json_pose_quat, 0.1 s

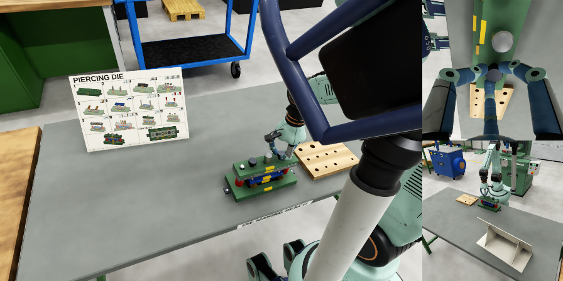R 291 34 148, 0 0 -100, 93 -37 0, 22, tips 0 -16 145, 18 9 146, -20 5 146. Base. Camera -116 460 759, 64 -25 -73, -34 -94 3
{"arm": {"position": [0.291, 0.034, 0.148], "rotation": [0.000, -0.826, -0.563, -0.002], "gripper": 0.022, "thumb": [0.000, -0.016, 0.145], "index": [0.018, 0.009, 0.146], "middle": [-0.020, 0.005, 0.146]}, "base": [0.000, 0.000, 0.000]}

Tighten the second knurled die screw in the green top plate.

{"arm": {"position": [0.291, 0.033, 0.147], "rotation": [0.000, -0.932, -0.363, -0.002], "gripper": 0.007, "thumb": [0.000, -0.011, 0.143], "index": [0.005, 0.008, 0.141], "middle": [-0.007, 0.002, 0.141]}}
